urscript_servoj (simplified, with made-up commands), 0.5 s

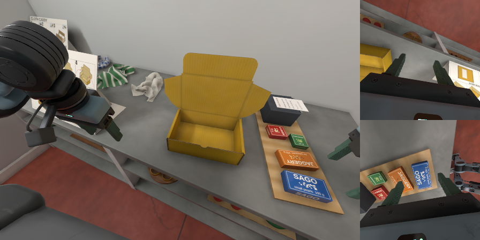R joints 137 64 -97 115 98 -92 -38, 465 -318 900, 0 1 -100, -100 3 0, 86. L joints 123 67 -68 137 96 -102 70, 389 277 943, 18 0 -98, -1 100 0, 70. Torso joints 318. Base. Camera 220 22 1221, 68 19 -71, 27 -96 0
right: servoj([2.3898, 1.1154, -1.6879, 2.0024, 1.7172, -1.6136, -0.6614])
right: rq_move(56)
left: servoj([2.1475, 1.1721, -1.1907, 2.3935, 1.6824, -1.7720, 1.2280])
left: rq_move(92)
set_torso([0.318])
set_base([0.000, 0.000, 0.0000])

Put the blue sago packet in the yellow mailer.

right: servoj([2.2981, 1.0704, -1.7689, 2.0315, 1.6128, -1.4738, -0.6288])
right: rq_move(89)
left: servoj([2.1662, 1.1727, -1.2041, 2.3943, 1.6886, -1.7690, 1.2300])
set_torso([0.316])
